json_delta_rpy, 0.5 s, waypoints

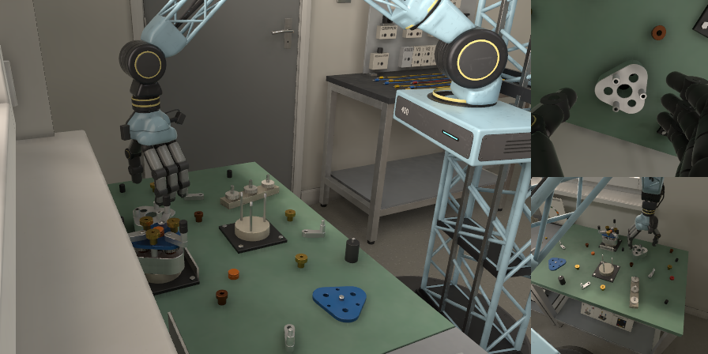R 813 -19 107, -1 1 -100, -56 83 1, 111, tips 0 -68 176, 30 66 178, 0 66 178, -30 66 178. Base. Camera 792 1020 562, -21 -89 -40, -98 22 2

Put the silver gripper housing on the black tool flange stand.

{"arm": {"position": {"x": 11.1, "y": 15.9, "z": -28.8}, "rotation": {"roll": 0.0, "pitch": -0.6, "yaw": 2.2}, "grip": 0.74, "thumb": {"thumb_x": 0.0, "thumb_y": -1.0, "thumb_z": -0.2}, "index": {"index_x": 0.0, "index_y": 0.6, "index_z": -0.1}, "middle": {"middle_x": 0.0, "middle_y": 0.6, "middle_z": -0.1}, "ring": {"ring_x": 0.0, "ring_y": 0.6, "ring_z": -0.1}}}
